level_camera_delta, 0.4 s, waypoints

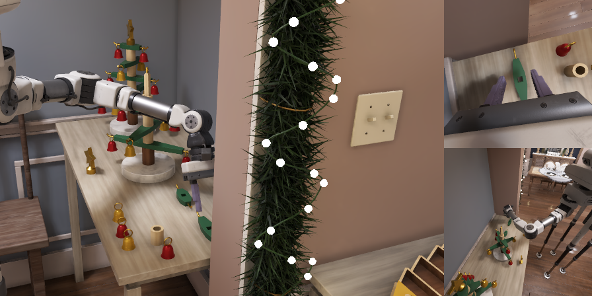R 0 712 1214, 19 88 -44, -92 0 -40, 53. Base. Camera 800, 2 41 91, 100 -4 0

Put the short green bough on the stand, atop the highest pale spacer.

R502571506500499500500 B500500500
